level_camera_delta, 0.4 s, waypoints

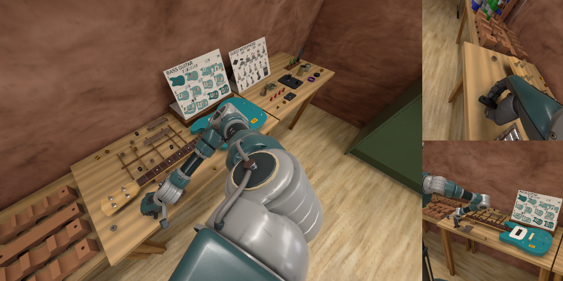R -248 751 169, 1 100 0, -100 1 -9, 22, tips 15 29 124, 23 65 125, 6 65 125, -10 40 66, -22 39 59. Base. Head -57 53. Camera 769, 0 80 60, 100 0 0

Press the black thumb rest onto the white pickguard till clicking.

R500502500500500500489t500504501i500492500m500493501r500500500l500500499 B500500500 E500500
